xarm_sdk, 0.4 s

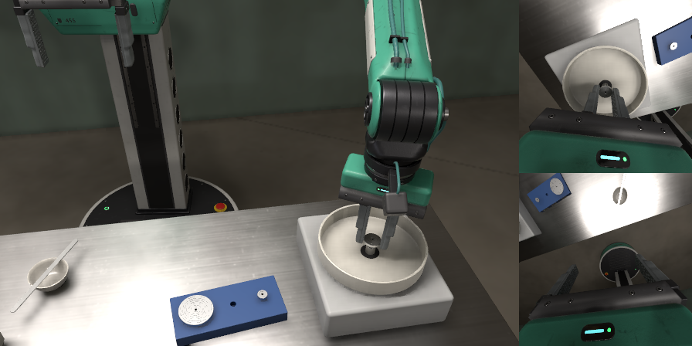R 569 106 314, 0 0 -100, 0 -100 0, 110. L 711 510 99, 0 -2 -100, -37 -93 2, 24. Camera 1177 342 589, -78 1 -62, 1 100 0
right.set_servo_cartesian([568.7, 105.5, 314.0, 179.9, 0.1, -0.1])
right.set_gripper_position(850)
left.set_servo_cartesian([710.5, 510.3, 99.1, 179.1, -0.2, -21.5])
left.set_gripper_position(183)

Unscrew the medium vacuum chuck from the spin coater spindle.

right.set_servo_cartesian([568.6, 105.4, 314.1, 180.0, 0.0, -0.1])
left.set_servo_cartesian([710.7, 511.1, 99.3, 179.4, 0.1, -20.5])
left.set_gripper_position(298)
